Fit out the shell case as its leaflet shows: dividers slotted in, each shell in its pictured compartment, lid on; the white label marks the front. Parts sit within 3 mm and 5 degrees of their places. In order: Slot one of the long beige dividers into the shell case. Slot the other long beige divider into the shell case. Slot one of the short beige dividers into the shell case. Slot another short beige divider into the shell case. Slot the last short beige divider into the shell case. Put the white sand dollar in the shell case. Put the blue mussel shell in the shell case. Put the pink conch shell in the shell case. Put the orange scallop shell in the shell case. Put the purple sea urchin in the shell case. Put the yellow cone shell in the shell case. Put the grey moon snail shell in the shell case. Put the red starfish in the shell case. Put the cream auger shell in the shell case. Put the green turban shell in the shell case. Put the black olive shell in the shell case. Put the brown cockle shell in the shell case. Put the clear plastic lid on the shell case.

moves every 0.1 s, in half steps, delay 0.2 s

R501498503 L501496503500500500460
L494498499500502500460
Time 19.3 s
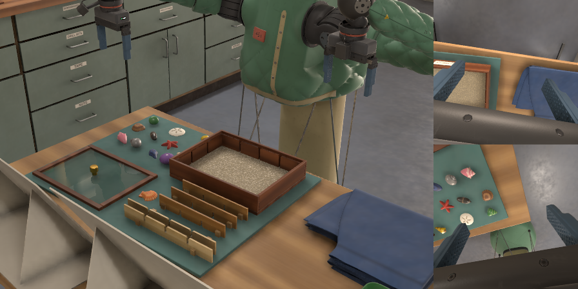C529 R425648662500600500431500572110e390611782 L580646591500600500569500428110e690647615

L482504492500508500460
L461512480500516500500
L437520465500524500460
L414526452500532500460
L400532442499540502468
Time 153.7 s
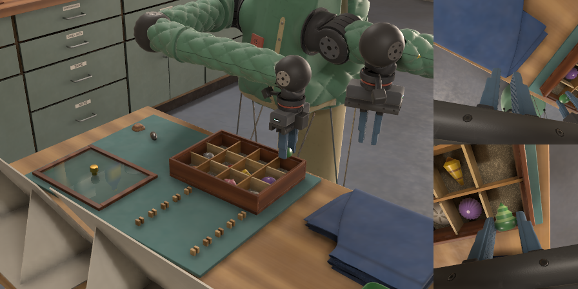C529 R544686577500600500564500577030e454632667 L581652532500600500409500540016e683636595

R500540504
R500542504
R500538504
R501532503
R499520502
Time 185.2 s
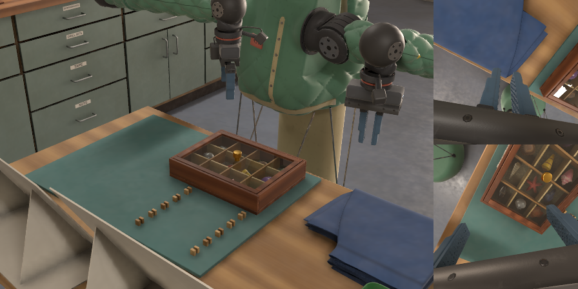C529 R506653607500600500509500400110e420608699 L581652532500600500409500540016e683637595

done
